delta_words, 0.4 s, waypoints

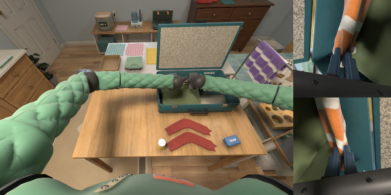R 310 707 706, -1 68 73, 0 -73 68, 8. L 168 706 705, 0 68 73, 1 73 -68, 8. Base. Head 0 52. Camera 1620, -2 79 61, 100 2 0

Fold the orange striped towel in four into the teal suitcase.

R down 4 near 6 tipaway 1 close 4 L down 4 near 6 tipaway 0 close 4 B500500500 E499500
